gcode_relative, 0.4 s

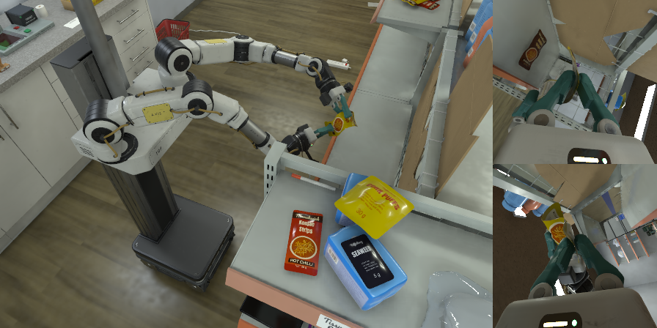R 625 203 162, 65 76 10, -22 32 -92, 1. L 666 241 207, 73 -57 -37, 29 -23 93, 1. Camera 743 -625 961, -30 56 -77, 90 43 -4

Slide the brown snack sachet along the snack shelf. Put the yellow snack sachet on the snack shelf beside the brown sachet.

T1 G91 G1 X0.0 Y0.0 Z0.0 A0.0 B0.0 C0.0 S0.2
T2 G91 G1 X0.0 Y0.0 Z0.0 A0.0 B0.0 C0.0 S0.0
